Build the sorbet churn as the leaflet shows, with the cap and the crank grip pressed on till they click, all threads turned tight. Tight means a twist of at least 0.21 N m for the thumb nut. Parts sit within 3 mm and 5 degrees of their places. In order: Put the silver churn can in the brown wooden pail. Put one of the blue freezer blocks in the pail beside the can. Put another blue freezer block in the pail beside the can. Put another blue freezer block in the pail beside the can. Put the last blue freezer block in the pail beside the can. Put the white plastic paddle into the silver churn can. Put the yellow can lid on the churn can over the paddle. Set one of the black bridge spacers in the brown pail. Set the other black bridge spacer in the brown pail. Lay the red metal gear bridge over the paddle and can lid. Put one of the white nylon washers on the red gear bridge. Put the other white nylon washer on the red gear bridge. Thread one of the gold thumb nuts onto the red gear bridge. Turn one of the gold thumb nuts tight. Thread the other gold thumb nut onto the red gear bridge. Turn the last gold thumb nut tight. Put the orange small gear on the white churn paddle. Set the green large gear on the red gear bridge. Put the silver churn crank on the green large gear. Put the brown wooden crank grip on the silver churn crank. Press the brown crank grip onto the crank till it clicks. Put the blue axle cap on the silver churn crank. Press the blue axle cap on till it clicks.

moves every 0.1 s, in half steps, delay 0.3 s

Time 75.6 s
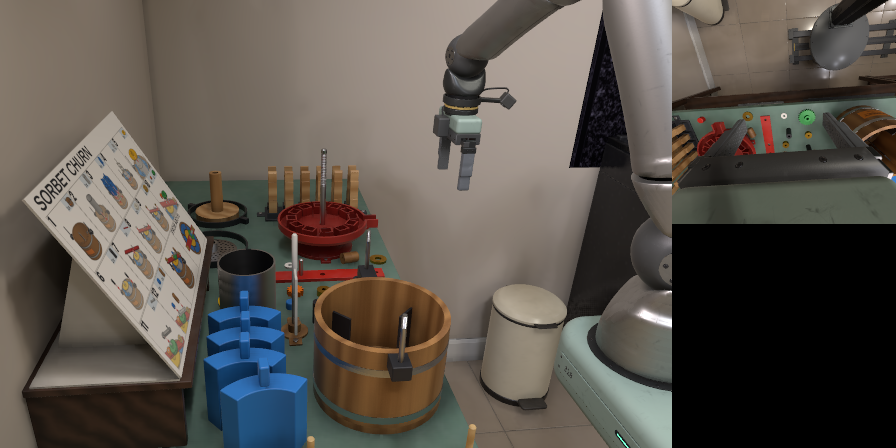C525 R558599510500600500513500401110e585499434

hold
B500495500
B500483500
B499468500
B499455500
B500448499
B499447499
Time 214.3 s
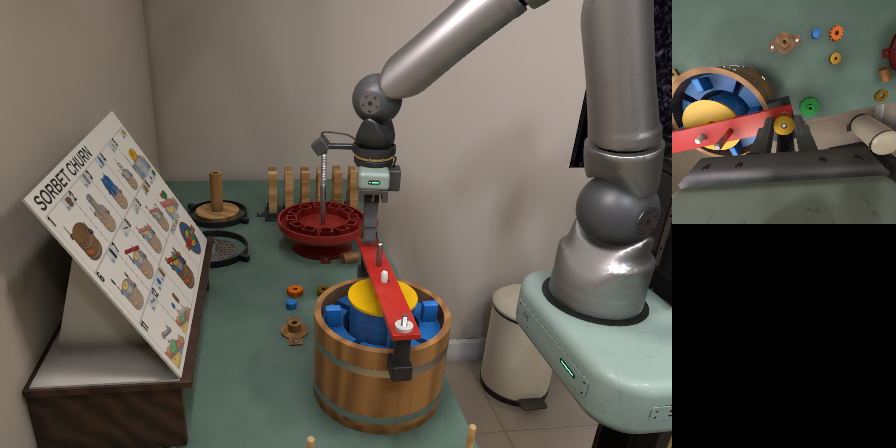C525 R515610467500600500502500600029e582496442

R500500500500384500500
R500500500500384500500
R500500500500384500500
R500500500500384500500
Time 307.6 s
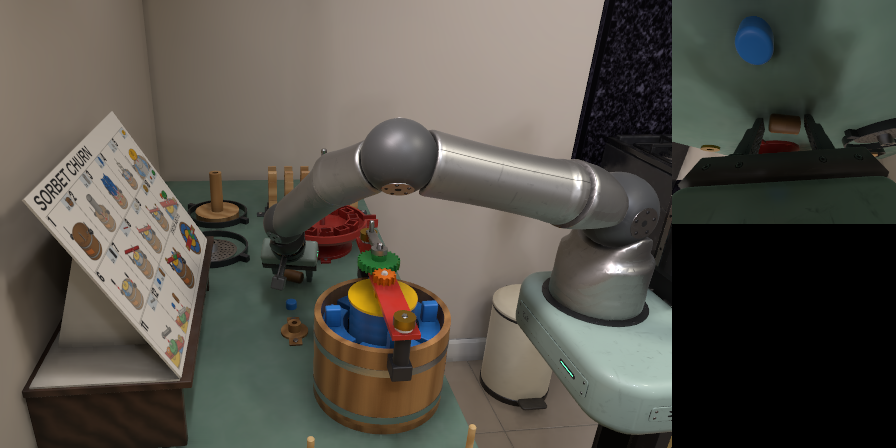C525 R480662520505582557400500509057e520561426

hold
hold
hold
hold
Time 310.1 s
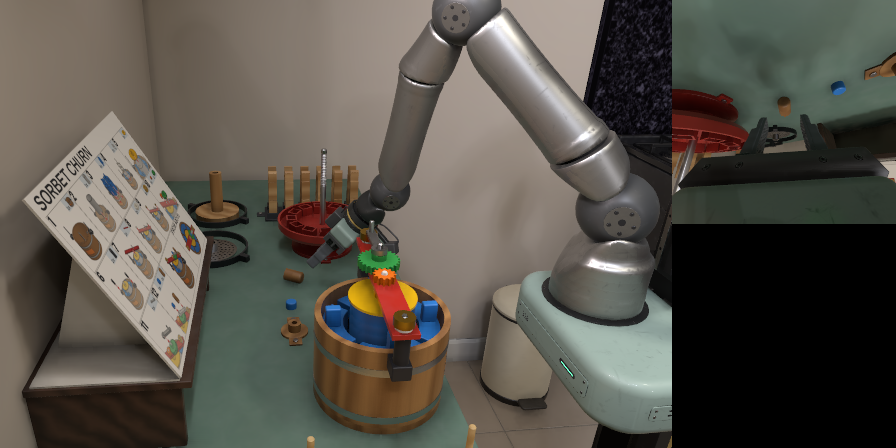C525 R491648514440576523464500407046e546519470

hold
R486518506
R473536510
R465546513
R463546514
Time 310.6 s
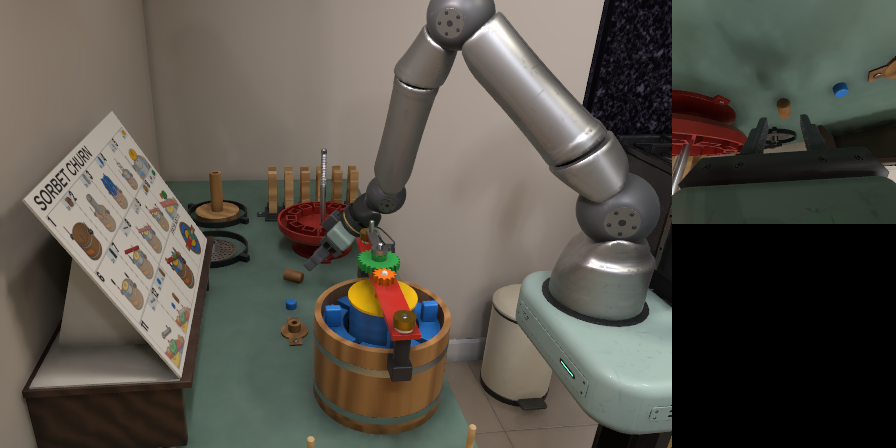C525 R490649514440577523464500407046e545520471

R470540513
R479526507
R490512501
R497504500
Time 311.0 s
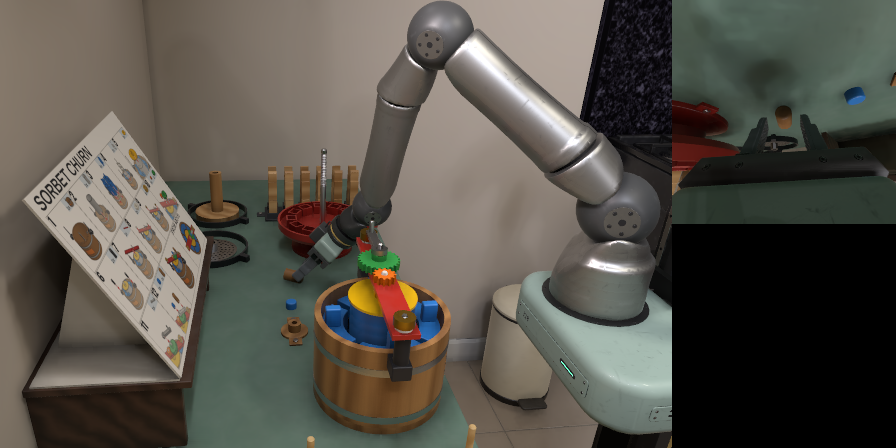C525 R483658517440577523464500407046e537530474

hold
R501500501500500500460
R500500500500500500460
R500500500500500500461
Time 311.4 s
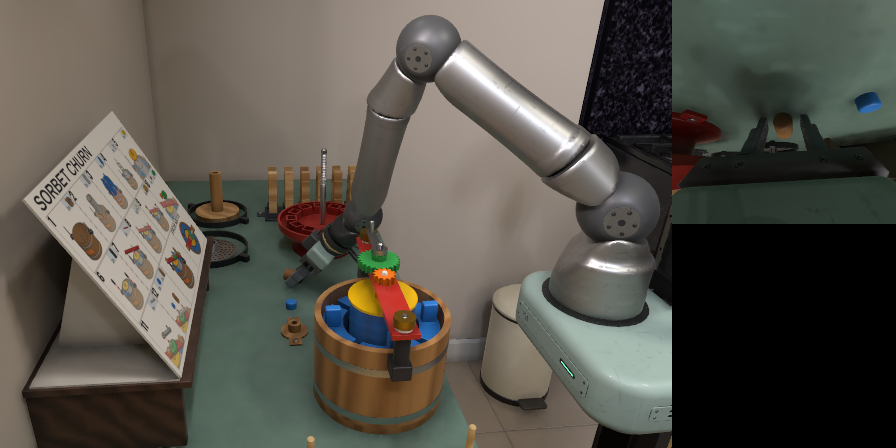C525 R480662518440577523464500407046e535533475

hold
hold
hold
R501478499499502499500
R503454497496506493500
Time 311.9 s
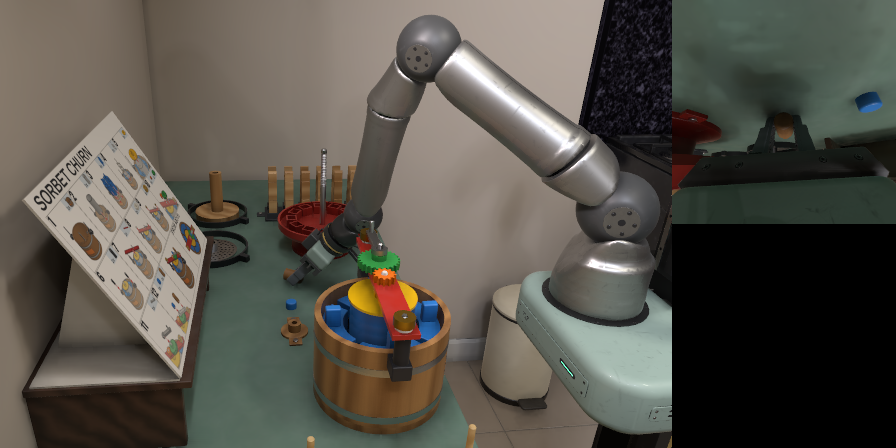C525 R480662518440577523464500407025e535533475

R511436489489514480500
R521424479483522469500
R530418467481524465500
R534420460477524463500
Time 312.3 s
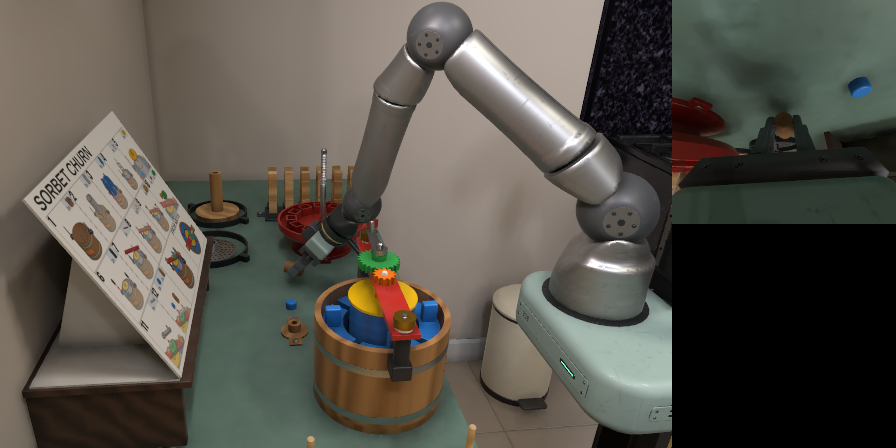C525 R481655517445580523461499408025e538529474

R535428456470528462500
R536436452464530462500
R539438443463530461500
R542434438460530461500
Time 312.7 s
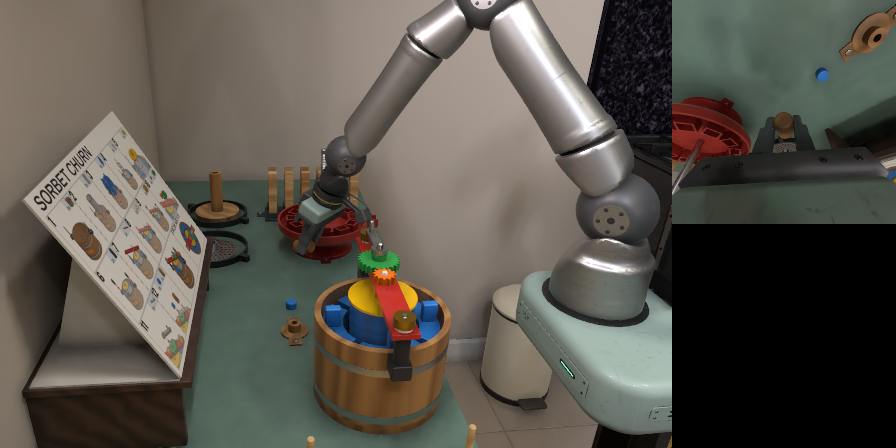C525 R487638510472594518443498418025e557514480

R543430430460532461500
R543428428460532461500
R542426423456530468500
R541428425450530476500
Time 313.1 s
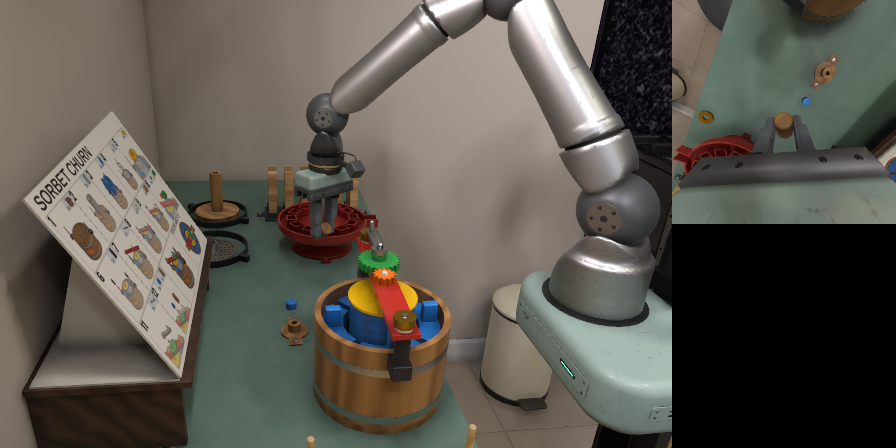C525 R496623497502600493425497434025e566511485

R538432430448532479500
R532436433446532478500
R527442439448532479500
R524446445449530481500
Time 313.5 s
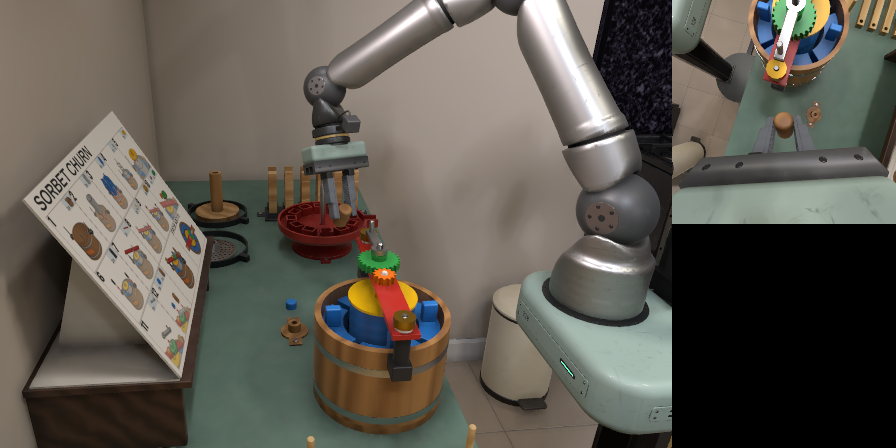C525 R506607481518589459411496455025e570508485

R525446446459524485500
R525452449473518490500
R521476462483510494500
R511500477489506497500
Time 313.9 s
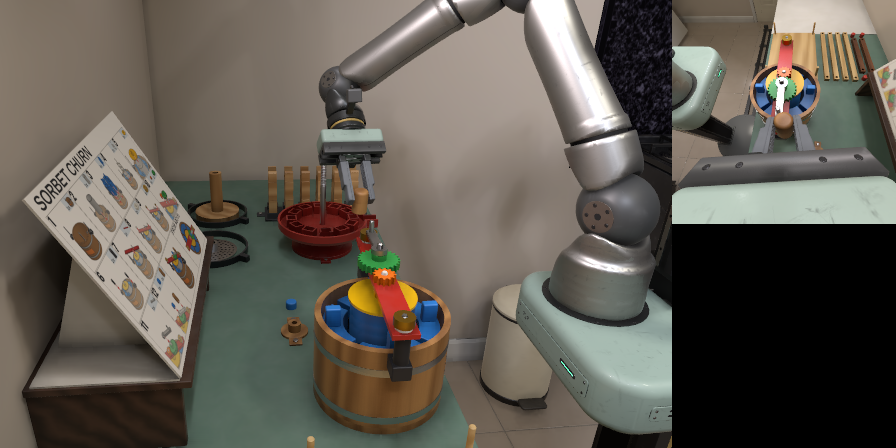C525 R512594468516565425403498477025e574508488

R503506491
R503502497
hold
hold
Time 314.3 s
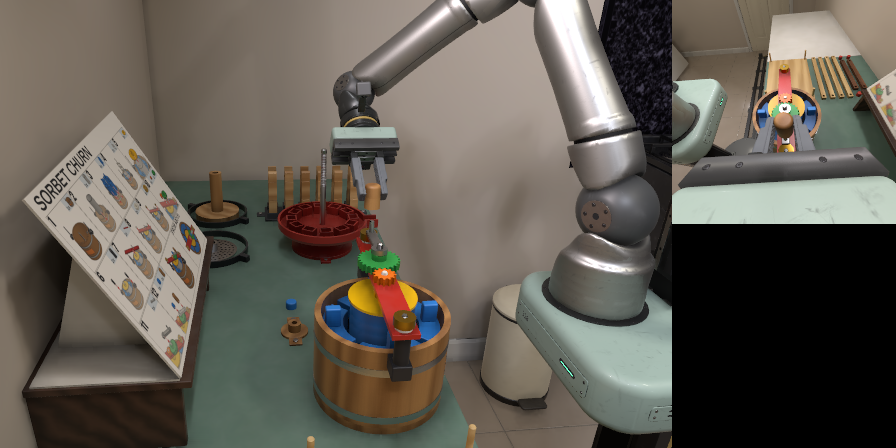C525 R516590461512555417401499485025e578505486

R499516501
R499532501
R499530501e490514521
R501522501
R501522501
